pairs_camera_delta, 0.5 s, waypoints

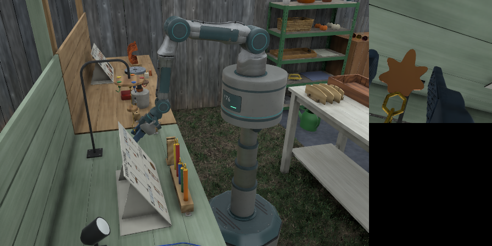R -264 92 1616, -61 75 24, 20 44 -88, 66. Base. Camera 1676, -2 -89 -45

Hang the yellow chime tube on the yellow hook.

position x=+69 y=-11 z=+12 rotation rx=+0.1 ry=-0.4 rz=+0.6 | base forward=+0 left=+0 turn_left=+0.0
